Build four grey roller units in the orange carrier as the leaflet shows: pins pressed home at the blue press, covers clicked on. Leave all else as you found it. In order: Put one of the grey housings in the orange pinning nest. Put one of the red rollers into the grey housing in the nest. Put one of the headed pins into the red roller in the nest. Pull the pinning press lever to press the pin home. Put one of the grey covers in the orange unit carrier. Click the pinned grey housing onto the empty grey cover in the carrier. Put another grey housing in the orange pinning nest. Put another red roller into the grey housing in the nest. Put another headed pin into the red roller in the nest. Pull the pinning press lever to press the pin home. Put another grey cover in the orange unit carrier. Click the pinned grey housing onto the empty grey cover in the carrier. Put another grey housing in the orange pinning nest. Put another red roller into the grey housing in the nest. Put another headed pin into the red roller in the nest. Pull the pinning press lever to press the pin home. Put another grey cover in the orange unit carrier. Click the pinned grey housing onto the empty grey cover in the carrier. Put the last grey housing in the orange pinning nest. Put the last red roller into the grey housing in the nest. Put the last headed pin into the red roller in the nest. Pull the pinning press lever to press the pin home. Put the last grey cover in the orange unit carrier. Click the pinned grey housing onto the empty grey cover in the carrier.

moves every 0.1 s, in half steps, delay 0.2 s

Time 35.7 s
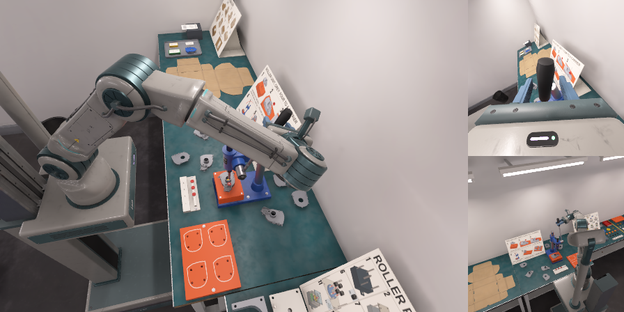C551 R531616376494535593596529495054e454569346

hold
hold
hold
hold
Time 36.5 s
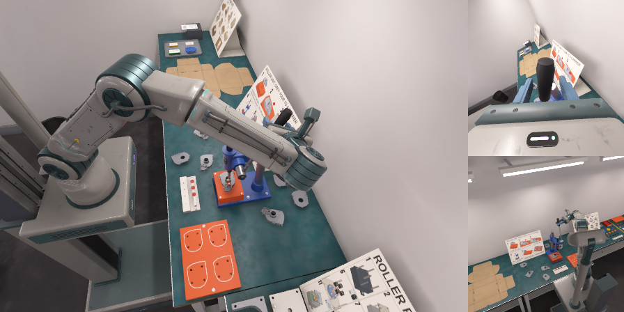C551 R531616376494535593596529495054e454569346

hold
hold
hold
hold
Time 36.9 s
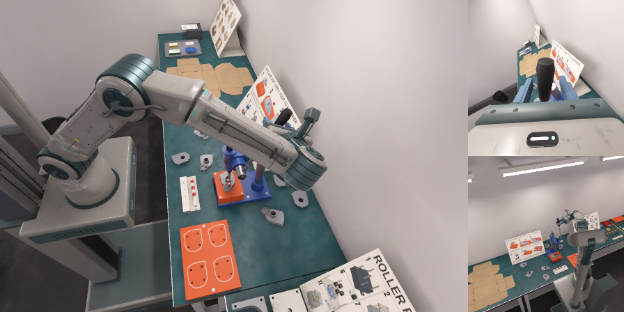C551 R531616376494535593596529495054e454569346

hold
R503490475
R502482449498500499505
R497484433489504502500
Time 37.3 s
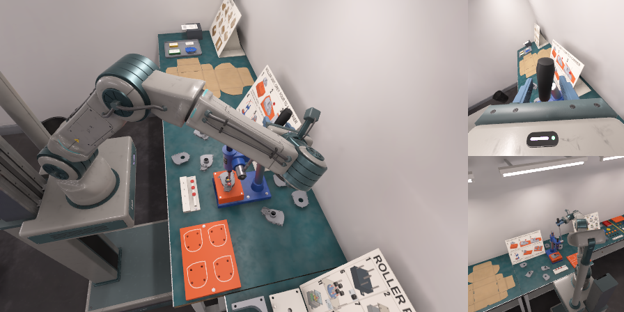C551 R531616376494535593596529495054e454569346

R491492433475510505509
R480504444455520507500
R474520454440528506508
R480540456433534503500
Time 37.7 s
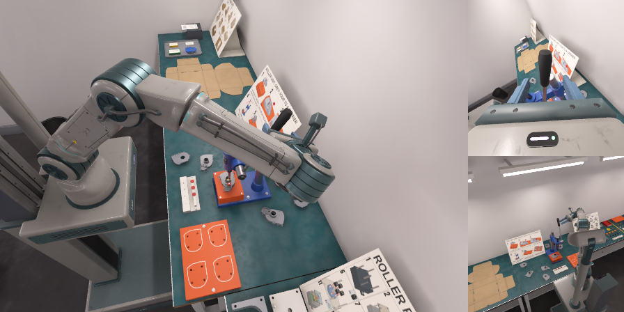C551 R530614364497544590595530489068e452568342

R497560452430536498506
R522584446431534491500
R542600445433530486504
R555608450440526484500
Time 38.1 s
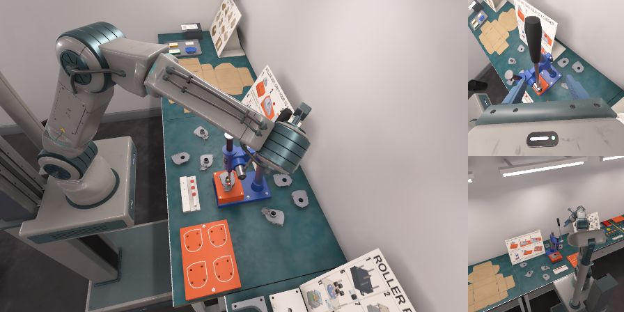C551 R527622354514579559587518455082e440557352

R560608458449522483500
R564608472460520481500
R564608489472518479504
R561608508487514478500
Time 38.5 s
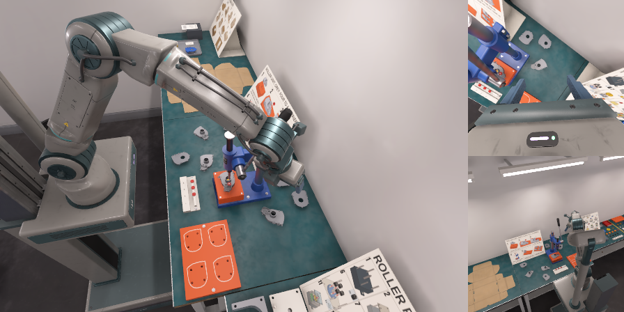C551 R536641344530593521578489438086e442558362

R559606526501512479500
R554602544516512480500
R550600561527510480500
R547596575537506482500e548558405
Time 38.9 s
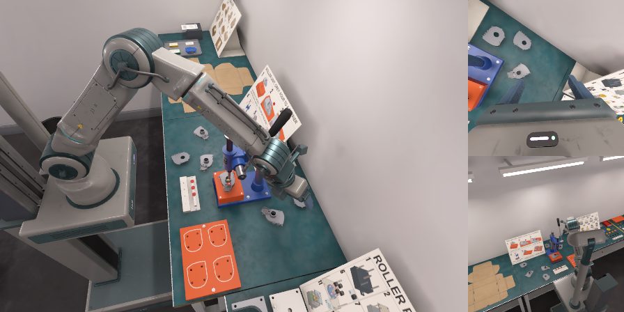C551 R551666344547588503565468431090e453567365

R544588582545502482500e546572387
R542582584547500483500e542592370
R538576580546500485500e537616365
R540570570542502486500e535620404
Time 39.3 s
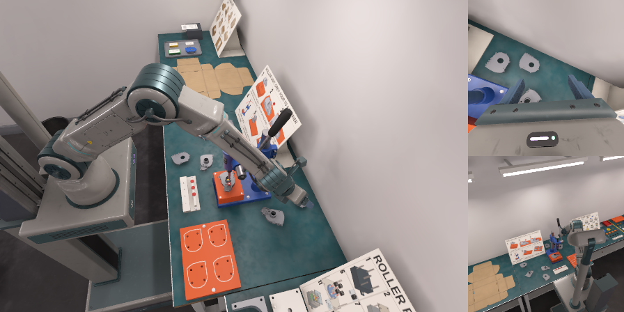C551 R561687358558579521558478421090e464579349

R539570561536502488500e536610460
R534562547522500493500
R524546528510500497500
R513524511
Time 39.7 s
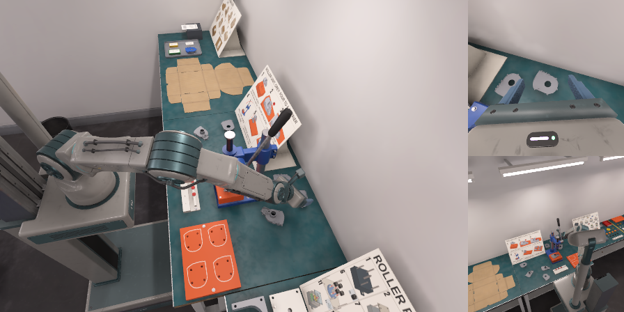C551 R569703373564565541556497417090e472603331

hold
R502502501
hold
hold
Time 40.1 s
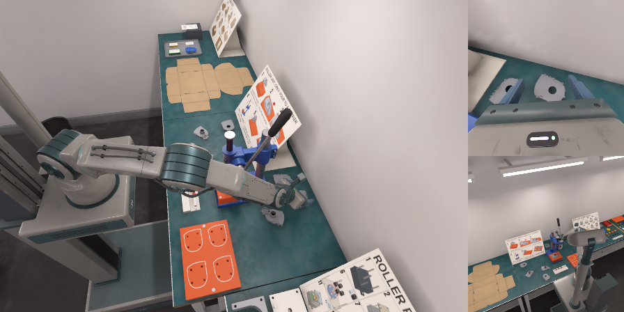C551 R572709377565562544556499417090e475611332

hold
R501518496
R505538493501500498496
R505544493
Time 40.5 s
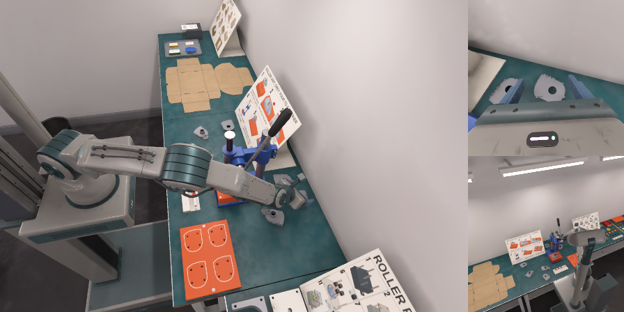C551 R572709377565562544556499417090e475611332

R501534496
R499518497
R500506500
hold
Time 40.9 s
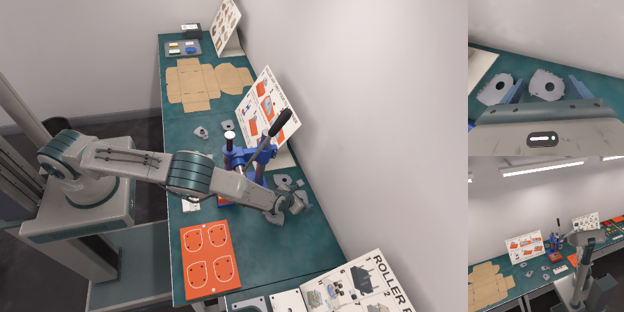C551 R573717376566561544556499417090e476617332

R500500500
R500500500502500501460
R500500500502500501460
R500500500500500500490
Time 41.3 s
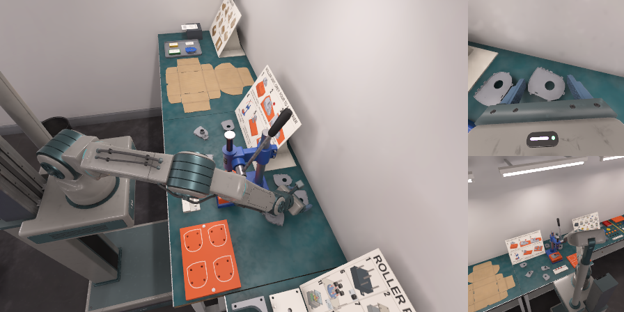C551 R573718376566561544556499417086e477618332

R500500500500500500490
R500500500500500500490
hold
hold
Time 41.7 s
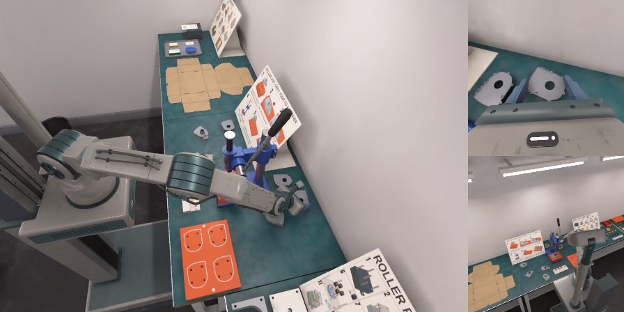C551 R573718376566561544556500417074e477618332

hold
hold
hold
hold
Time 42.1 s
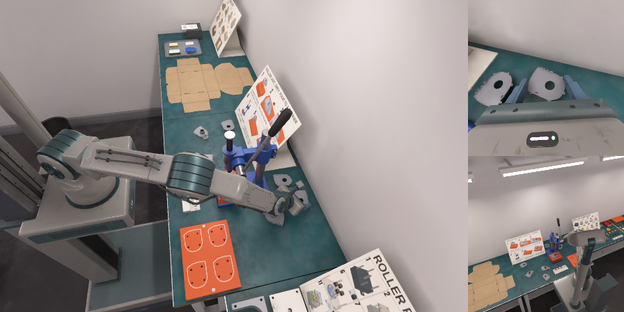C551 R573718376566561544556500417074e477619332

hold
hold
hold
hold
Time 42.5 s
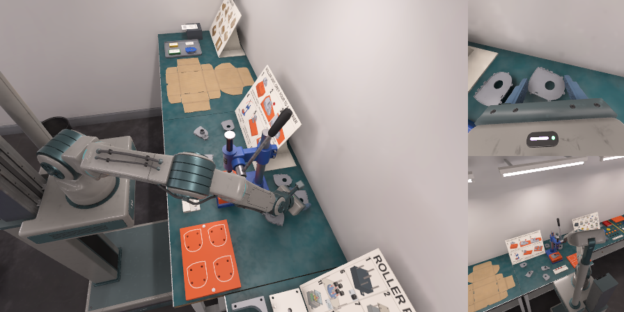C551 R573718376566561544556500417074e477619332

R498494499
R498472499
R494446493
R474430473499498502500
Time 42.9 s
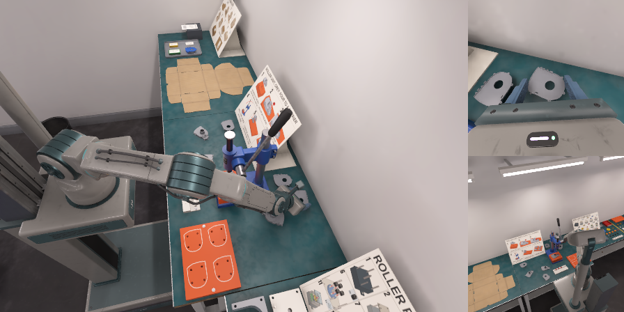C551 R573718376566561544556500417074e477618332

R448426451499496502500
R429432433499494502500
R417442424499492502500
R408454421499494504500
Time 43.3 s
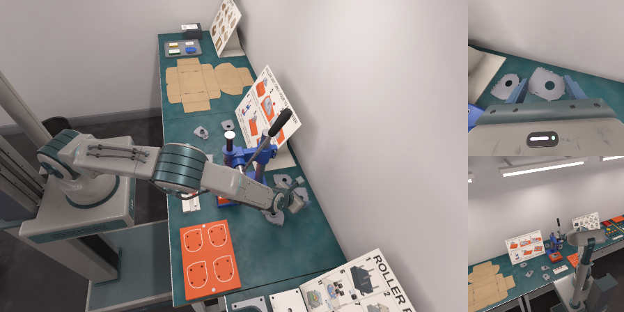C551 R568704370565562545557500418074e471605327

R402464419500494504500
R398474419503494503500
R395484421503494503500
R392492422503494503500
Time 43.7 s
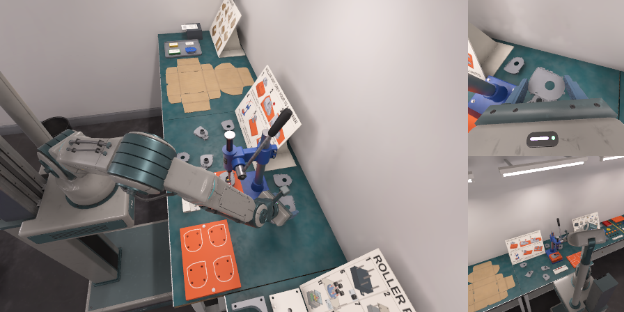C551 R549694353562563547560500420074e458588317

R394498424504494501500
R394504422502494501500e440484454
R395512421502494501500
R398524419501494498500
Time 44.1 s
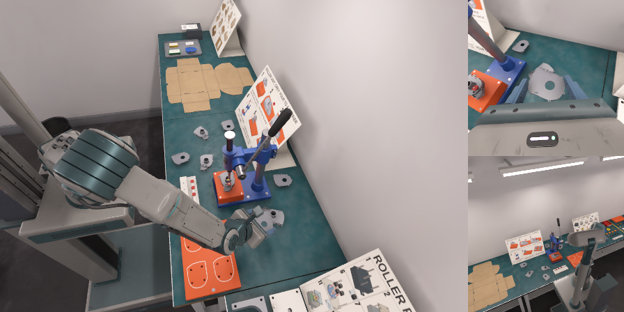C551 R527691336559563550563502422074e445580309

R404536424500494496500
R420548434500494494500
R437556447500496494500
R464556470
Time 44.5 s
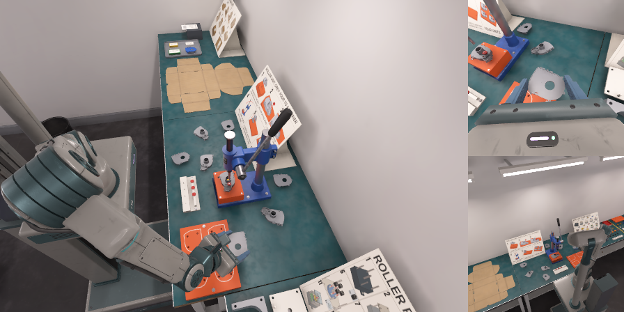C551 R507695321558563552566502425074e434580298

R486548491
R500528500
R500510500
hold
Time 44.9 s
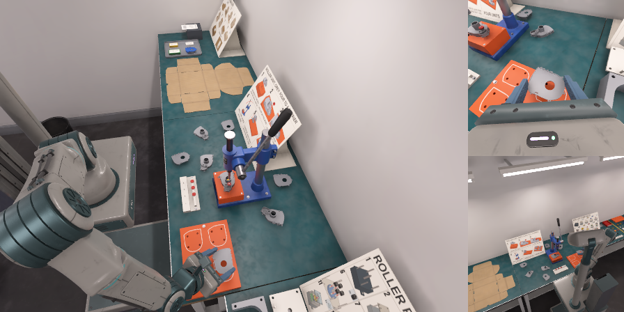C551 R496707311559560554567500426074e431590289

R499500502
hold
hold
hold
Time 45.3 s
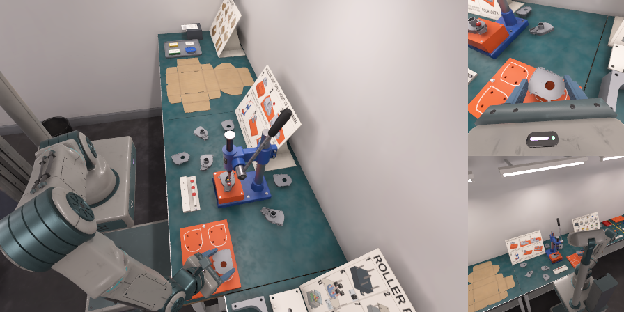C551 R496709311559561553567499426074e431591289

hold
hold
hold
hold
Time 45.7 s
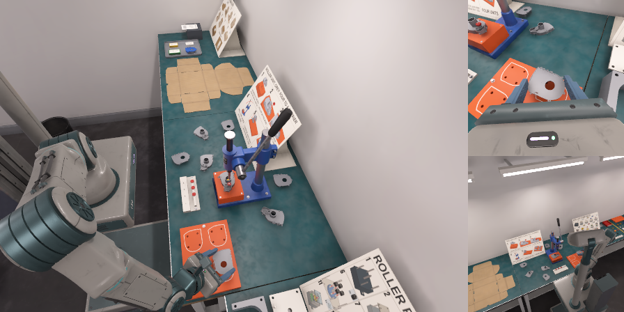C551 R496709311559561553567499426074e431591289

hold
hold
R503514492
R505526487498500499500
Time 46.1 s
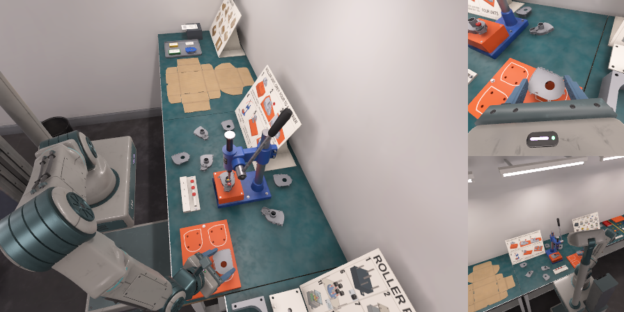C551 R496709311559561553567499426074e431591289

R504530489
R501526492497500501500
R499520497
R501516498
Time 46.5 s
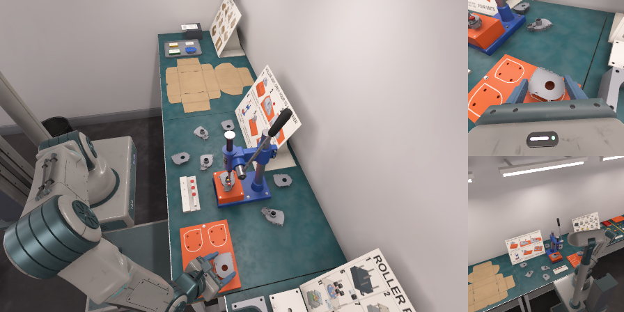C551 R497713309559561553567499426074e433595287

hold
hold
hold
R500500500500500500511
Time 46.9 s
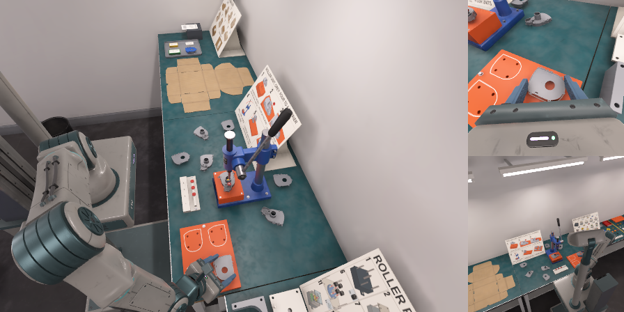C551 R497716309559561553568499426074e433598286

hold
hold
hold
hold
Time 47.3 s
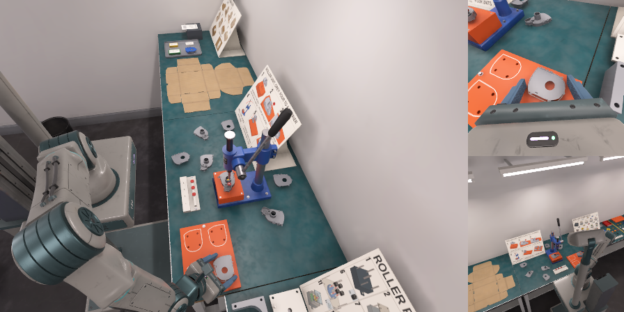C551 R497717309559561553568499426085e433598286

hold
hold
hold
hold
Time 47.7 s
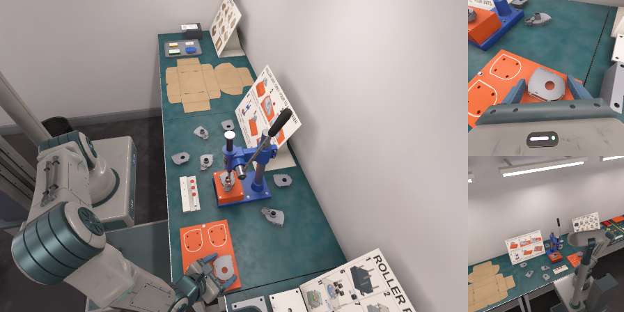C551 R497716309559561553567499426085e433598286

hold
hold
hold
hold
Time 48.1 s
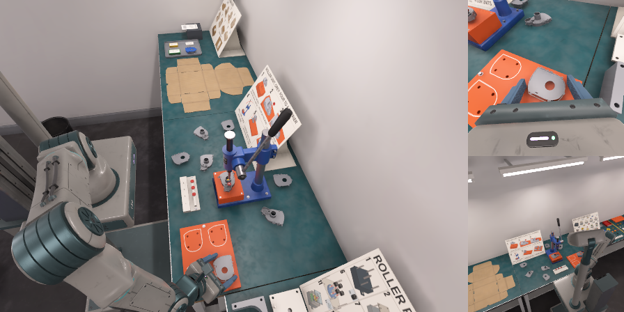C551 R497716309559561553568499426085e433598286

hold
hold
hold
hold
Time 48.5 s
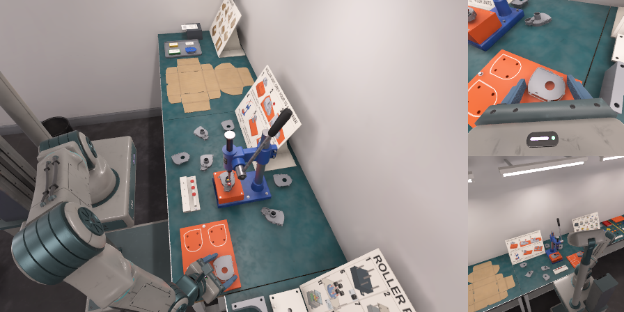C551 R497716309559561553568499426085e433598286

hold
hold
hold
hold
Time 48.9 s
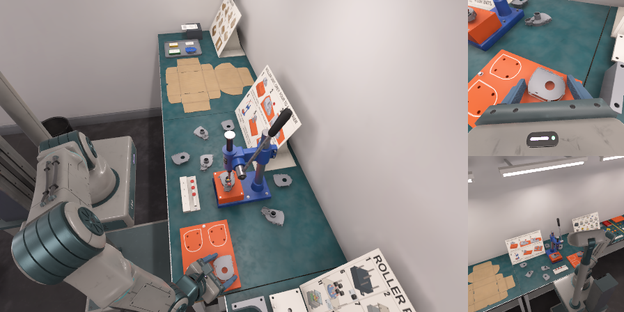C551 R497716309559561553568499426085e433598286

hold
hold
R499474502
R495446509494500504491
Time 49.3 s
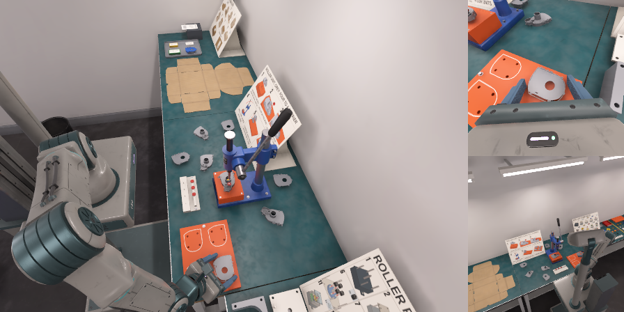C551 R497716309559561553568499426085e433598286

R482428532484494515500
R468424558472488528491
R458422572463486535500
R454424579461484537492
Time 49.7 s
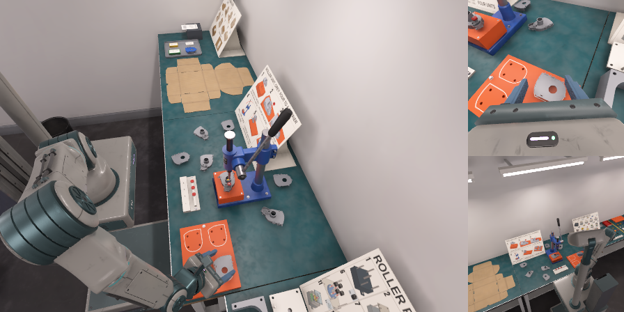C551 R495707312555567550569498427076e433586293

R454432585462480533500
R457440588461476530494e484420658
R458450595461470524500e471436641
R458458602461466520494e461452622
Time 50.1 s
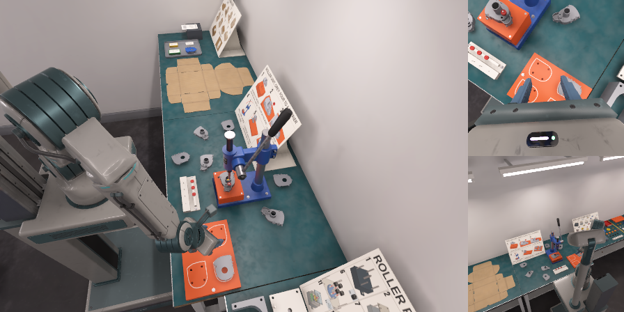C551 R486691328531589534577497437059e433560326

R460468609462462516500e460466607
R465474611464460512496e464476591
R469482612466456511500e473486578
R472488611466456511496e487496574
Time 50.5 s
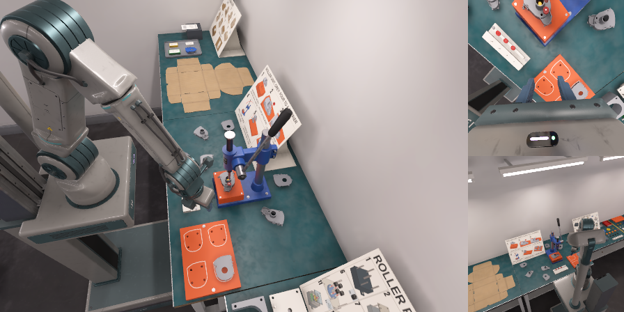C551 R478682347513598514589495455047e425548352

R482494611464458512500e504506581
R496502609462458511500
R520516601456462509500
R548528588451466505500
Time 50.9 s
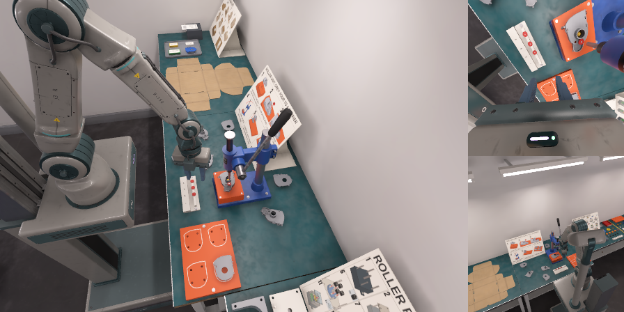C551 R471679375503599487599495491039e422547369

R576542565451476499500
R596552540455486494497
R593552515460492492500
R579548499469494493500
